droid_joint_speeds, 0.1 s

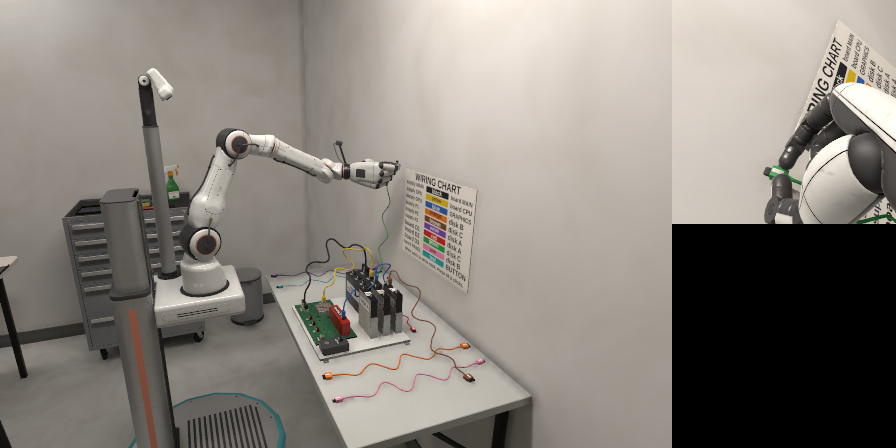R joints -16 19 96 81 -56 51, 856 68 544, 98 19 1, 19 -98 -4, 0, tips 24 50 155, 26 79 158, 9 64 89, -15 61 79, -31 60 72. Torso joints 535. Base. Camera 29 -1449 814, 33 90 -29, 94 -35 -1

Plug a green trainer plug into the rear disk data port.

[0.00, 0.00, 0.00, 0.00, 0.00, 0.00, 1.00, 0.000, 0.000, 0.000, 0.000, 0.000, 0.000, 0.000, 0.000, 0.000, 0.000, 0.000, 0.000, 0.000, 0.000, 0.000, 0.000, 0.000, 0.000, 0.00]
